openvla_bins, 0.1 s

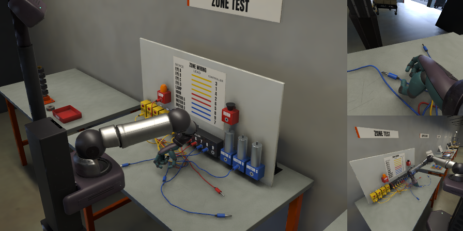R -41 264 1803, -3 100 -2, -99 -2 10, 14, tips 17 26 107, 17 67 108, 6 43 74, -10 40 66, -21 39 59. Base. Camera 1077, -2 -89 -45

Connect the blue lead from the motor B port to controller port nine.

128 136 125 129 129 129 36 128 128 128 128 128 128 128 128 128 128 128 128 128 128 128 128 128 128
